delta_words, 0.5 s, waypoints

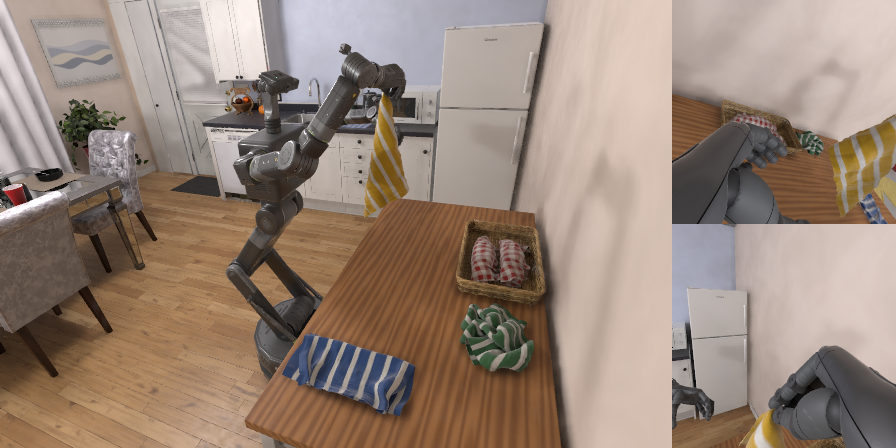R 153 192 1204, 9 70 71, 86 -42 30, 0, tips 12 41 125, 22 49 125, 4 47 125, -13 47 121, -27 49 110. L 189 443 1551, -36 34 -87, -92 0 39, 73, tips 15 -3 124, 21 -91 125, 4 -91 126, -13 -91 122, -27 -90 109. Base. Camera 1674, -3 48 88, 100 6 0

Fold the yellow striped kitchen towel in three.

R near 1t505524490i498487495m500494497r500500500l500500500 L right 1 near 1 tipaway 0 open 1t500500500i500499500m500500500r500500500l499497499 B500499500
